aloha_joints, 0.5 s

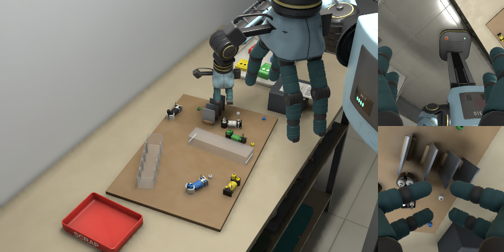R joints 74 111 -110 111 72 -61 115, 231 -561 82, -8 -16 -98, -29 -94 18, 17, tips 18 -17 109, 19 17 109, -19 17 109, -19 -17 109. L joints 155 10 -146 46 -24 115 -72, 462 197 634, 0 0 -100, 0 -100 0, 112, tips 19 66 131, 19 -66 131, -19 -66 131, -19 66 131. Torso joints 776. Base. Camera 766 705 1040, -25 -75 -61, -95 32 0
[2.709, 0.173, -2.556, 0.808, -0.412, 2.012, -1.262, 1.00, 0.019, 0.066, 0.131, 0.019, -0.066, 0.131, -0.019, -0.066, 0.131, -0.019, 0.066, 0.131, 1.292, 1.935, -1.916, 1.935, 1.249, -1.058, 1.999, 0.15, 0.018, -0.017, 0.109, 0.019, 0.017, 0.109, -0.019, 0.017, 0.109, -0.019, -0.017, 0.109, 0.776, 0.000, 0.000, 0.000]

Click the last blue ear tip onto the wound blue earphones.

[2.707, 0.171, -2.555, 0.804, -0.412, 2.013, -1.263, 1.00, 0.019, 0.066, 0.131, 0.019, -0.066, 0.131, -0.019, -0.066, 0.131, -0.019, 0.066, 0.131, 1.141, 2.083, -1.958, 2.097, 1.320, -1.206, 1.608, 0.15, 0.018, -0.017, 0.109, 0.019, 0.017, 0.109, -0.019, 0.017, 0.110, -0.019, -0.017, 0.109, 0.776, 0.000, 0.000, 0.000]
